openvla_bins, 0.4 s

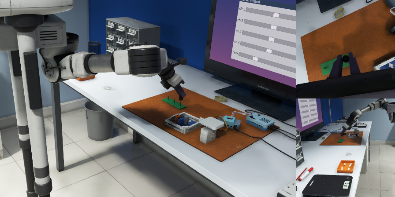R 145 -24 1475, 50 62 60, 48 37 -79, 18. Base. Camera 1384, 5 -92 -40

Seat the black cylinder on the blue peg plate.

131 135 80 124 205 161 0 128 128 128
